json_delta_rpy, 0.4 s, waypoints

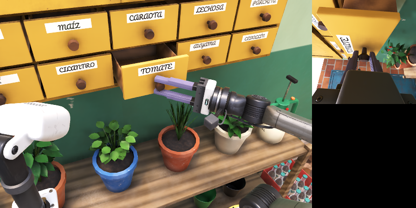R 264 201 1296, 68 73 2, -1 3 -100, 25. Camera -232 421 1662, 72 -31 -62, -38 -93 2

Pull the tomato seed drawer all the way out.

{"arm": {"position": {"x": -38.8, "y": -1.7, "z": 0.0}, "rotation": {"roll": 0.0, "pitch": -0.2, "yaw": 0.3}, "grip": 0.00}}
